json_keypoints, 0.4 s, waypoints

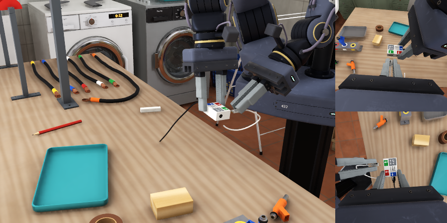R 466 -213 139, 22 15 -96, 74 -67 7, 35. L 451 -156 141, 58 -53 -61, -67 -74 0, 9. Camera 1181 -25 456, -84 -34 -41, -38 93 0
{"right": {"points": [439.2, -230.8, 255.0, 445.7, -194.6, 137.6, 486.1, -231.0, 141.3]}, "left": {"points": [380.5, -92.3, 214.9, 440.9, -166.7, 141.3, 460.2, -145.5, 141.2]}}

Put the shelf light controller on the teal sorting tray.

{"right": {"points": [439.2, -230.9, 255.0, 458.3, -206.0, 138.7, 473.5, -219.7, 140.1]}, "left": {"points": [383.0, -93.7, 215.5, 445.9, -164.8, 141.4, 459.6, -149.8, 141.5]}}
